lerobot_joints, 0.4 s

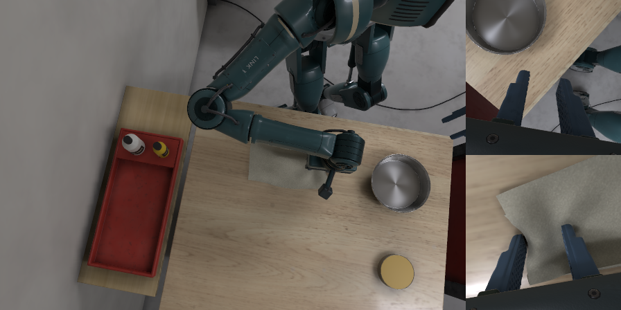R joints 28 68 -40 128 -112 95 -98, 330 -302 13, 0 -3 -100, -53 -85 3, 39. L joints 100 26 -93 110 -76 65 -13, 383 -32 166, -3 -41 -91, -100 9 -1, 30. Torso joints 407. Base. Camera 361 -566 922, -17 7 -98, 43 90 -1
{"right_j1.pos": 28.2, "right_j2.pos": 68.3, "right_j3.pos": -40.4, "right_j4.pos": 128.0, "right_j5.pos": -112.3, "right_j6.pos": 95.5, "right_j7.pos": -98.4, "right_grip.pos": 36, "left_j1.pos": 99.6, "left_j2.pos": 26.3, "left_j3.pos": -92.7, "left_j4.pos": 109.6, "left_j5.pos": -76.4, "left_j6.pos": 64.6, "left_j7.pos": -13.4, "left_grip.pos": 27, "t1.pos": 407.5, "forward.pos": 0.0, "left.pos": 0.0, "turn_left.pos": 0.0}

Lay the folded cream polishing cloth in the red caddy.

{"right_j1.pos": 26.8, "right_j2.pos": 70.1, "right_j3.pos": -40.2, "right_j4.pos": 128.1, "right_j5.pos": -111.9, "right_j6.pos": 93.7, "right_j7.pos": -99.2, "right_grip.pos": 27, "left_j1.pos": 99.7, "left_j2.pos": 26.2, "left_j3.pos": -92.7, "left_j4.pos": 109.4, "left_j5.pos": -76.3, "left_j6.pos": 64.7, "left_j7.pos": -13.4, "left_grip.pos": 27, "t1.pos": 407.1, "forward.pos": -0.1, "left.pos": 0.0, "turn_left.pos": 0.0}
